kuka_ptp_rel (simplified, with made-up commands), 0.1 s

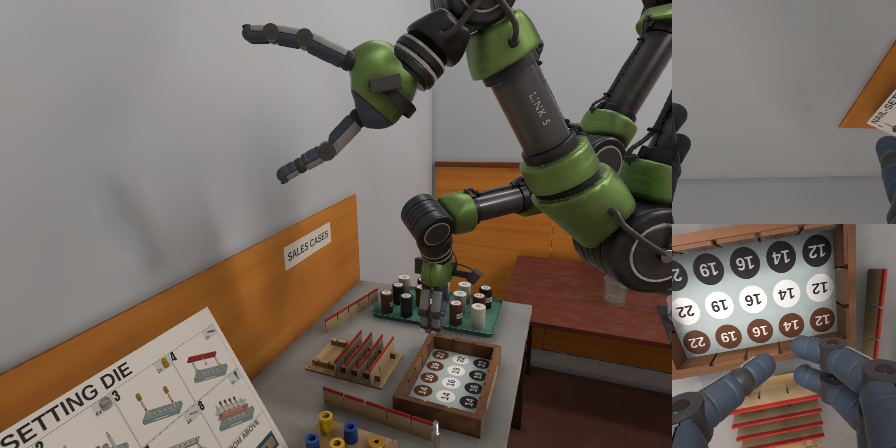R joints -43 27 57 -24 -110 -46, 477 95 156, 1 9 -100, 8 99 9, 11, tips 0 -15 145, 12 14 146, -12 14 146. L joints 27 14 137 0 -108 0, 561 471 599, 88 46 -13, -11 -6 -99, 126, tips 0 75 145, 12 -74 147, -12 -74 147. Torso joints 813. Base. Camera 282 887 604, 44 -86 -28, -90 -44 -6

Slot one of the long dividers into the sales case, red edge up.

R: PTP_REL {A1 0.01, A2 -0.14, A3 0.26, A4 -0.01, A5 -0.08, A6 -0.04}
R: GRIP(11.6)
L: PTP_REL {A1 -0.05, A2 -0.04, A3 0.16, A4 -0.05, A5 -0.08, A6 0.01}
SET_base({forward 13.9, left 23.8, turn_left 0.04})
